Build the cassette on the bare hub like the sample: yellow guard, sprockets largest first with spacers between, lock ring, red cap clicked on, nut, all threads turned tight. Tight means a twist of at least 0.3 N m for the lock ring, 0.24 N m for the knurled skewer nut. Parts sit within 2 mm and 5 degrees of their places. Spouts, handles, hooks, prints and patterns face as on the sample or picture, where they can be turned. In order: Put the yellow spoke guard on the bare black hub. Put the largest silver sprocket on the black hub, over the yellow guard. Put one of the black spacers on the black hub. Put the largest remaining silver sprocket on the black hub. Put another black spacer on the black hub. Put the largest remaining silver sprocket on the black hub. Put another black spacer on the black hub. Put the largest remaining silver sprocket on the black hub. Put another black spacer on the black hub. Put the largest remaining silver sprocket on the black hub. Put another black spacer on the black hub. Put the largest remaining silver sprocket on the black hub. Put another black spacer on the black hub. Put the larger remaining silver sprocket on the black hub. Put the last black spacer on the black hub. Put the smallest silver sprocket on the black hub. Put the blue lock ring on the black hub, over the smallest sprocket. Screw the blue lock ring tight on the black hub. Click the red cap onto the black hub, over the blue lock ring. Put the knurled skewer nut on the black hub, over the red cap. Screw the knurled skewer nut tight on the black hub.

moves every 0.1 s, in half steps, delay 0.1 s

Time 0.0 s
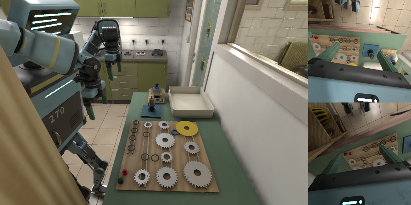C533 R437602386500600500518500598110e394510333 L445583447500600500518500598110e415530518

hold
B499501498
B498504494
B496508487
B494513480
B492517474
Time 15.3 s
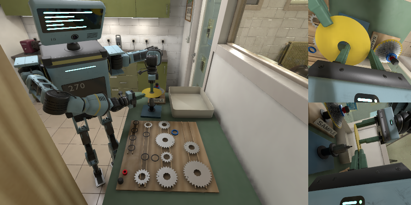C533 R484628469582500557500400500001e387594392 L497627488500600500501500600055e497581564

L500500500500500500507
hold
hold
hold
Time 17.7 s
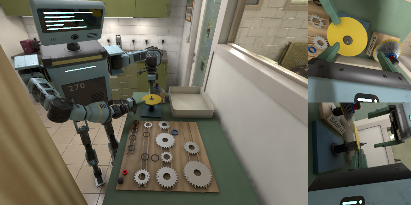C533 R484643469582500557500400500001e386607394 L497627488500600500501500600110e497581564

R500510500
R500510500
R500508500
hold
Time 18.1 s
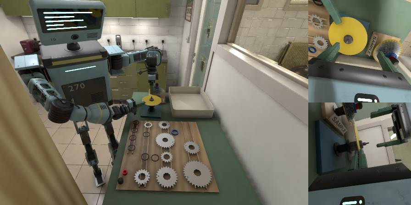C533 R484645469582500557500400500001e386609395 L497627488500600500501500600110e497581564

hold
hold
R500510500 L507500486500496500500
R500520500e496520506 L514500467500492500500
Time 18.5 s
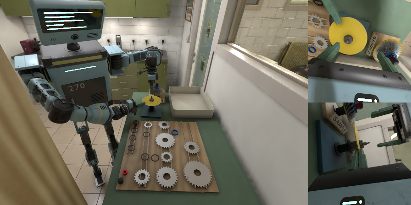C533 R484645469582500557500400500001e386609395 L497627488500600500501500600110e497581564

R502526500e492528506 L520500453500490500500
R502524498e494528506 L525500445500488500500
R500524500e496520508 L527500440500486500500
R500522500500500500511 L529498436500486500492
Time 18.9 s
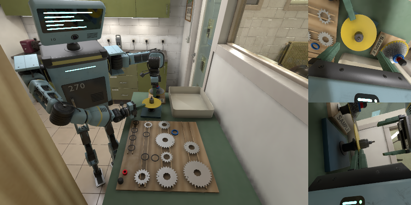C533 R484651469582500557500400500001e385614396 L502627477500600500493500600110e503583555

R500512500 L528498432500486498500
R498506496 L530500428500484498477
R481498483 L534500424500482500500
R462488470 L538498422500480500475e518504423
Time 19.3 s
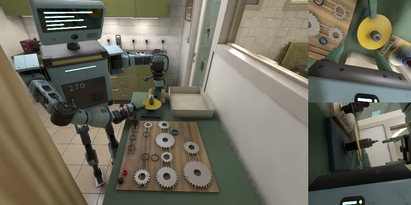C533 R483653469582500557500400500012e384615397 L508627463500600501481499598087e509587540

R454454468e461474444 L541498434498474498500
R458416472500500500505e463452440 L542498460498468498488
R465390480e469432446 L533500514500470498500
R473382485e478416455 L517498561500476498500
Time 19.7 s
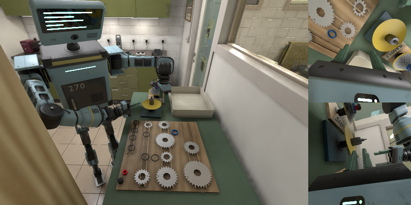C533 R474641462583500556500400500017e377610387 L517627451500600500462500592061e512588527

R477392491e484414467 L506498576498482500500
R480412493500500500503e487426477 L501500564500488500500
R488436493e489446485 L502500542500492500500
R494460492e494466492 L501500526500494500500
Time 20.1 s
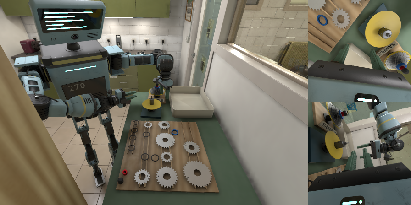C533 R470619460583501556500400500020e373592379 L518626466500600500451500587061e510586539

R498482496e496486496 L501502514
Re498496498
R500498500
hold
hold
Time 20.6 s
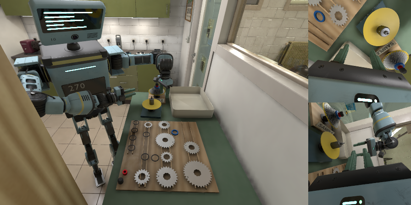C533 R469616459583500556500400500020e372587378 L518627468500600500449500586061e509586543

hold
B504500496
B515501483
B530503465
B544504449
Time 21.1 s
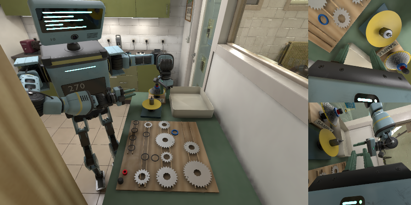C533 R470615454584500554500400501020e371587376 L519626461501600499452501588061e511586538

B554504439
B556504436
R498500498 B551504441
L496496504 B542503451
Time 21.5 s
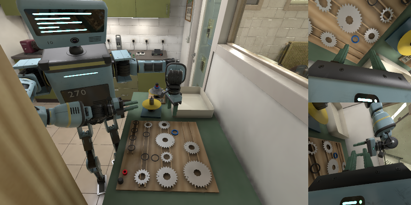C533 R477616417593500538500400500020e366587361 L527627416500600500468500595061e531586497

B529502466
B512501484
hold
hold
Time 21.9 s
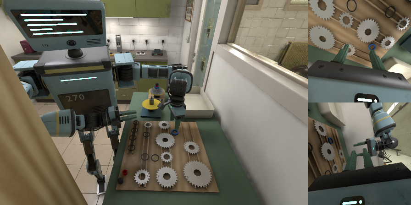C533 R477616400595500530500400500020e360588352 L527627395500600500476500597061e539586470

hold
hold
hold
hold
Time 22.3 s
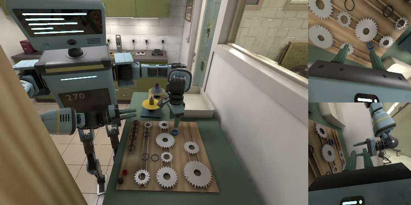C533 R477616402595500530500400500020e360588353 L527627396500600500476500597061e539586471

hold
hold
hold
L511504519500494500500
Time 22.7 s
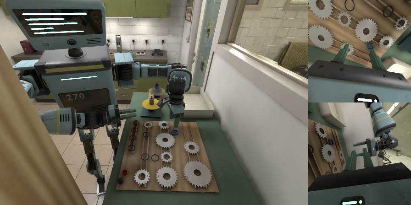C533 R477616402595500530500400500020e360588353 L527626396500600500476500597061e539586471

L524508531500488500500
L534520496500480500500
L539536444500474500500
L541546408502474500500
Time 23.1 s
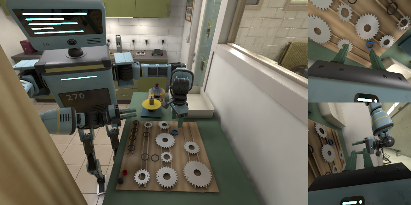C533 R477616402595500530500400500020e360588353 L533631395500600500463500593061e539587470

L541548396500474500500
L540546394500474500500
L539546398500476498500
L537550402498474498500
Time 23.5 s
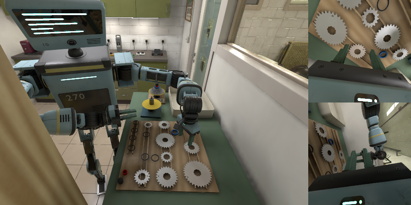C533 R477616402595500530500400500020e360588352 L541640375499600501448499585061e538591454

L533556410498474498500
L525564437
L514568461500496498500
L509558483e487514481
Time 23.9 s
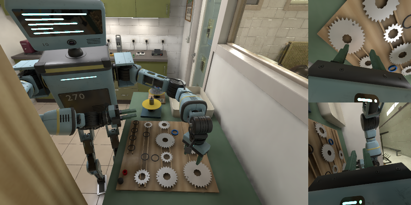C533 R477616402595500530500400500020e360588353 L547652359499600501437499577061e532596435

L502542496
L500520500
hold
hold
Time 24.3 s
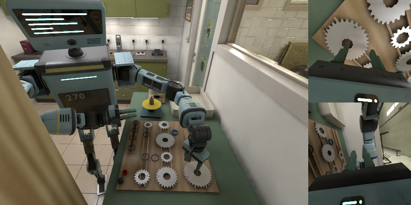C533 R477616402595500530500400500020e360588353 L548660358500600501437499577061e530599432

hold
L502516500500504500500
L502532502500506500500
L502532502
L500520500498502500500
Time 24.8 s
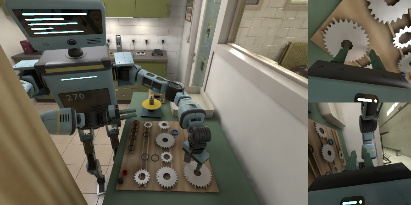C533 R477616402595500530500400500020e360588353 L548663358500600501438499579061e529600432

L498510500
L500506500500500500480
hold
hold
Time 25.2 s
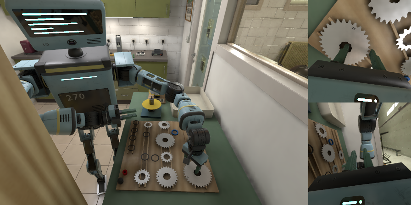C533 R477616402595500530500400500020e360588352 L548666358500600500439500579059e529602432

hold
hold
hold
L500474500
L498446504500502500500
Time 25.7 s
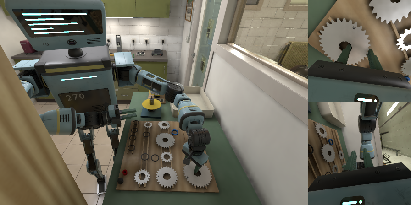C533 R477616402595500530500400500020e360588352 L548666358500600500439499579050e529602432

L491422523498506500500
L481418549500512500500
L470422576500520500500
L461432594500528500500
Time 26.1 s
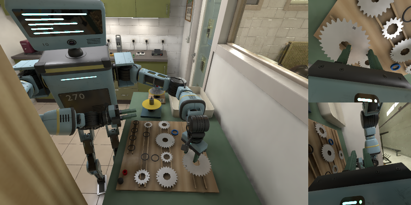C533 R477616402595500530500400500020e360588352 L544648368500600500447500585050e535594444

L457438602500530502500
L456436607502530502500
L455436605502530502500
L455440601500530502500
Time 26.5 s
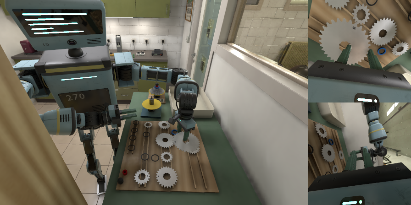C533 R477616402595500530500400500020e360588352 L535635390500600500467500594050e539588466

L446450583500528502500
L437462563502526500500
L442478533502520500500
L454492508500512502500
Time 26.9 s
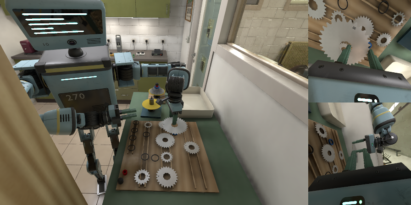C533 R477616402595500530500400500020e360588353 L525627403501600500483500599050e539585477

L474498497500506502500
hold
hold
hold
B496500505
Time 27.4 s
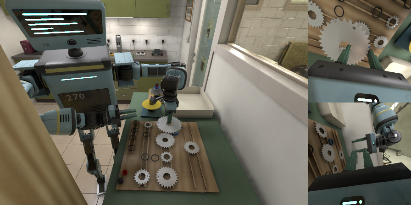C533 R477616402595500530500400500020e360588352 L520627403500600500487500599050e539585476

B485498518
B471496535
B458494551
B449492561
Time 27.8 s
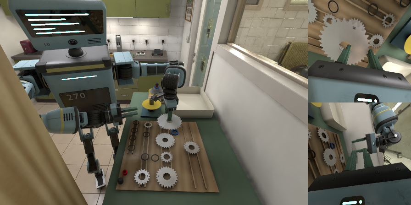C533 R478616414593500537500400500020e365588360 L520627419500600501480499598050e532585500

B447492564
B451493559
B461494548
B474496532
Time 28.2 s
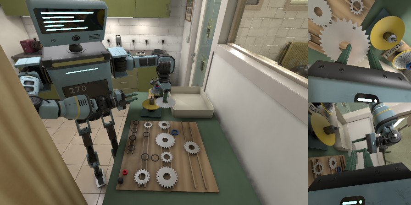C533 R472616451585500553500400500020e373588375 L514626463500600500463500593050e512585542

B489498514
hold
hold
hold
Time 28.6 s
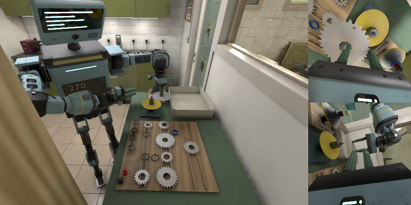C533 R470616459583500556500400500020e373588377 L511626472500600500459500591050e508585548

hold
hold
hold
hold
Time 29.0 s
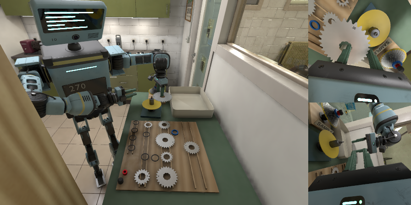C533 R471616458583500556500400500020e373588377 L511627471500600500459500591050e508585547

L480500493500506500500
L456498494500512500500
L441498521500520500500
L441500551498524500500
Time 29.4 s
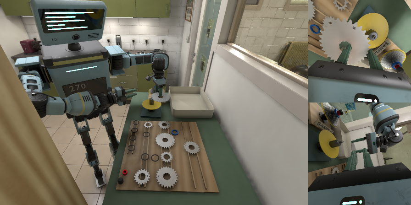C533 R471616458583500556500400500020e373588377 L505627471500600500465500594050e508585548

L450500571498524500500
L464502572500522502500
L479514549
L491524523500504500500
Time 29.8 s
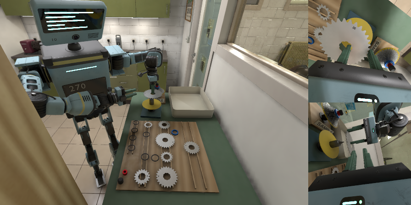C533 R471616458583500556500400500020e373588377 L496627485500600500481500598050e500581562

L498518506
hold
hold
hold
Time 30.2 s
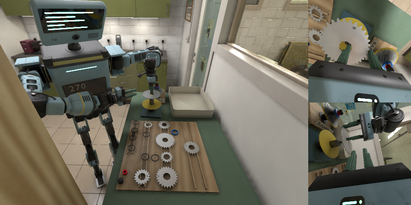C533 R471616458583500556500400500020e373588377 L495631486500600500482500598050e499581563

R509522510 L500498500
R521546517
R527564523
R531564524
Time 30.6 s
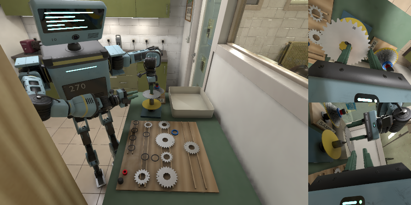C533 R473622460583500556500400500020e375592379 L495631486500600500482500598050e499581563

R533550526e528546535
R536530528500498500500e530528534
R535512524
R531506520
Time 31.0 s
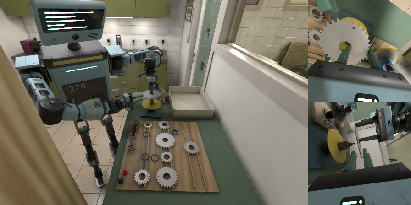C533 R481631466582500557500400500020e381603386 L495630487500600500482500598050e499581563

R519500513
R508500506500502500480
R504498502
R502500500500500500500
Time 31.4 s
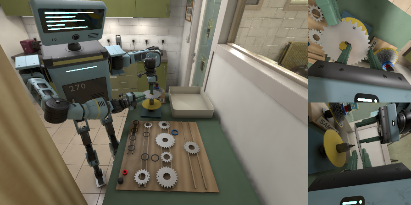C533 R484631469582500557500400500008e385604390 L495631487500600500482500598050e499581563

hold
hold
R500500500
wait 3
L500500500500502502510
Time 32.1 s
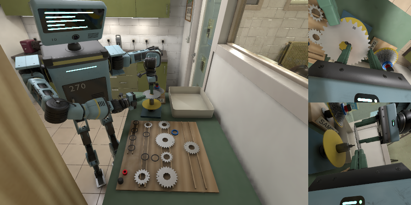C533 R485631469582500557500400500001e385604390 L495631487500600500481500598050e499581563

L498500500500502502507
L498500500500500500500
hold
hold
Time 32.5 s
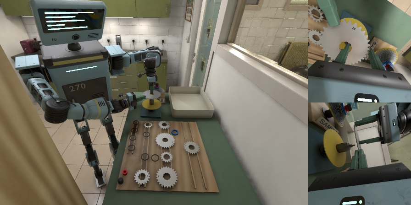C533 R485632469582500557500400500001e385604390 L495631487500600500482500598057e499581563

hold
R500514502
R498528502 L500500500500500500540
R498532500 L500500500500500500540
R498528498e498516506 L500498500500500500540
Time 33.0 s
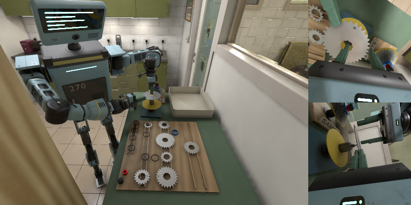C533 R484635469582500557500400500001e384608391 L495631487500600500482500598071e499581563

R498526500 L500500500500500500532
R498522502
R500512500
hold
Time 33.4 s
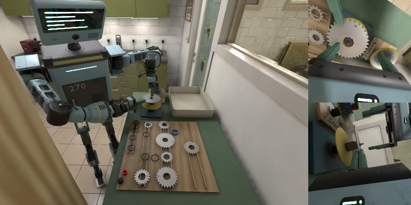C533 R484640469582500557500400500001e384610392 L495631487500600500482500598110e499581563

hold
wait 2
R500500500
R502502500500502500500
R502504500
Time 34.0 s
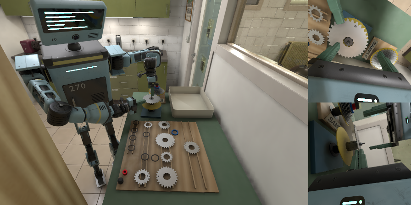C533 R484641469582500557500400500001e384611392 L495631487500600500482500598110e499581563

R500506502
R500510500
R500512500
R500512500
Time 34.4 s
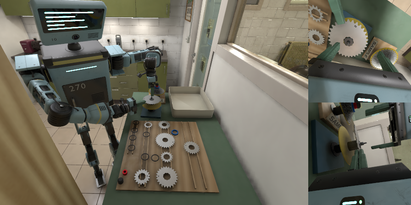C533 R484643469583501556501400500001e384612393 L495631487500600500482500598110e499581563

R500510500
R500508500
hold
R500502500
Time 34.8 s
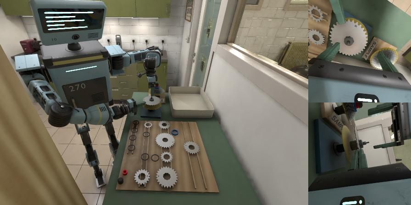C533 R484645469583501556501400500001e384613393 L495631487500600500482500598110e499581563

hold
hold
R500510498500502502500 L501484490500496500494
R500520498498502504500 L503472476500488500469
R502526498496500506500 L505480446500474500500
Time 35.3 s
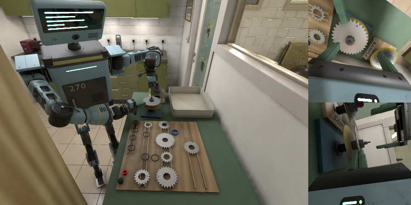C533 R484647469583503556502400501001e384614394 L495628484500600500478500598094e501581560

R502522498496500504510e506496504 L506494420500462500461
R502512498498500502507e506496502 L505500402500452500500
R500500498 L498500394500448500488
R496498496 L484500393500446500500e534520380
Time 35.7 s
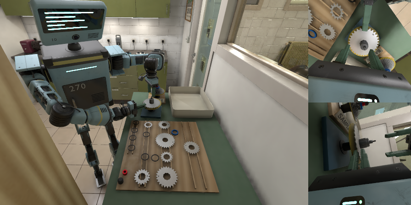C533 R485650469583505556504400503006e385614394 L496627468500600500452500587054e509586545

R490498493 L474502393500446498500e524512383
R485500491 L478508393498446498500
R481500487 L486518397498448498500
R473494481 L491534404500448500500
